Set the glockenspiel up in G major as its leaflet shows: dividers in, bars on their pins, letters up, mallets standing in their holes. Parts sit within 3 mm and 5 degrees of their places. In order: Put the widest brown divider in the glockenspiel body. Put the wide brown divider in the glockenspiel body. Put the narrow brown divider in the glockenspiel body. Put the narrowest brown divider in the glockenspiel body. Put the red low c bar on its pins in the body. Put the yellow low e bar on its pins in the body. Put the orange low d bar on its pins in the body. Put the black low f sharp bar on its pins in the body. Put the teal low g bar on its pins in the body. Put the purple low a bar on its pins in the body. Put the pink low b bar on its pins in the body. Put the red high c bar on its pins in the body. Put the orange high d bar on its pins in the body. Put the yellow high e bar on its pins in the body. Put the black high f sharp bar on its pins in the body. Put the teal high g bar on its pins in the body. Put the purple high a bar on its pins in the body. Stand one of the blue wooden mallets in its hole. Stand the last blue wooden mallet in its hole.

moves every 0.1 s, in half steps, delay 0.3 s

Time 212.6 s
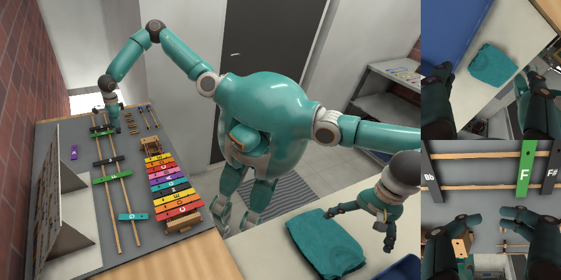C541 R402686479501600500456500590027t500477630i512521631m488521631e449587522 L605641334500600499416500554126t500575645i512426647m488426647e670600368

R432516550
R447524538
R469532522
R487532511
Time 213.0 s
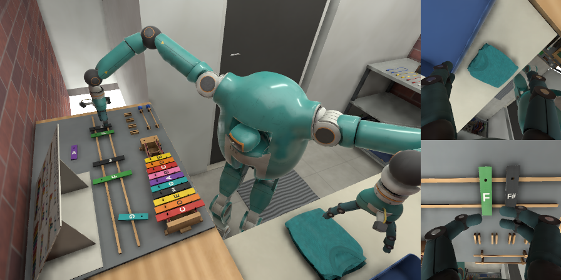C541 R384689493501600500454501589027t500477630i512521631m488521631e444594519 L605641334500600499416500554126t500575645i512426647m488426647e670600368

R498522503
R500512500
hold
hold
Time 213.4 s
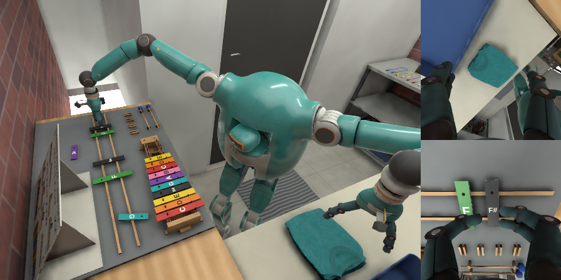C541 R376695499500600500454500589027t500477630i512521631m488521631e440600517 L605641334500600499416500554126t500575645i512426647m488426647e670600368

hold
hold
hold
R497506500
R496514502
